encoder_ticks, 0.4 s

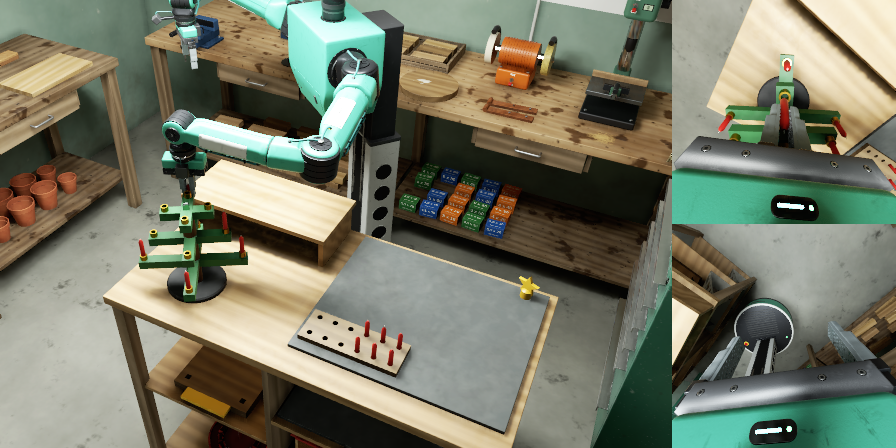R joints 108 62 -91 122 -74 98 -118, 462 -280 368, 0 0 -100, 0 -100 0, 110. L joints 83 52 -79 92 -94 96 -76, 631 329 255, 0 -1 -100, -90 44 0, 11. Torso joints 754. Base. Camera 881 1820 1319, -33 -71 -62, -91 41 2
3282,2750,1015,3440,1202,3165,702,110,2996,2637,1152,3099,981,3138,1182,11,754,0,0,2048

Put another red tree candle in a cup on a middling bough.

3282,2750,1015,3440,1202,3165,702,110,2996,2640,1153,3101,982,3138,1180,0,754,0,0,2048
